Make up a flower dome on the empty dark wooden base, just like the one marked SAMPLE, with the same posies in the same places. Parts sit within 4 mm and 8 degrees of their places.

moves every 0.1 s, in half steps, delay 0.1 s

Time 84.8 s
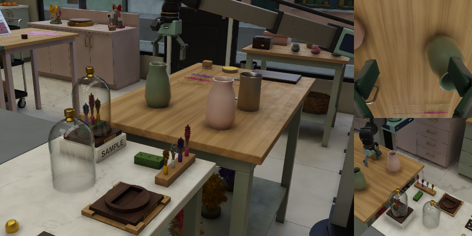C521 R491566579500600500411500546096e516515580

hold
R500490500
R500476498500498500500
R497464496500488500500
R495458489500474500500
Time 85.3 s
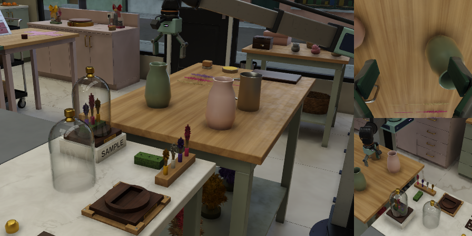C521 R491563579500600500411500545096e516513580

R492460487500462500500
R490464483500458500500
R490470483500456500500
R490474483500456500500
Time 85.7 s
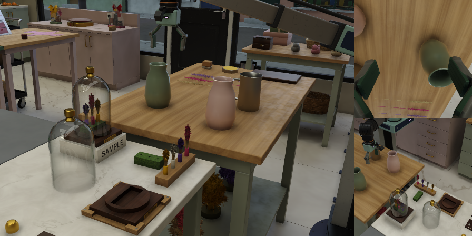C521 R490556576500600500403500525096e514507579

R490474483500456500500
R490474483500458500500
R492478487500464500500
R493484491500474500500
